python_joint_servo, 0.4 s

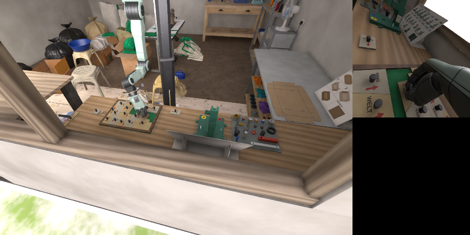R joints -71 -4 107 26 -75 -41, 122 439 35, -3 0 -100, -38 93 1, 5, tips 19 42 148, 31 68 150, 8 66 149, -13 50 69. Torso joints 738. Base. Camera -7 1377 886, -10 -71 -70, -99 16 -2
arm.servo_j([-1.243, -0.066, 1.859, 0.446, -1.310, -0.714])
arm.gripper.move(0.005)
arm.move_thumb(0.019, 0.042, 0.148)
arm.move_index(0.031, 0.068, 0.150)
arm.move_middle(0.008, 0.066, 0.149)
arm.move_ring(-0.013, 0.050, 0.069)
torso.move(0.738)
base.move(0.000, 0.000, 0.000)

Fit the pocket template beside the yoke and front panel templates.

arm.servo_j([-1.240, -0.064, 1.852, 0.448, -1.306, -0.720])
arm.gripper.move(0.000)
arm.move_thumb(0.020, 0.049, 0.147)
arm.move_index(0.030, 0.064, 0.149)
arm.move_middle(0.008, 0.064, 0.149)
arm.move_ring(-0.013, 0.050, 0.070)
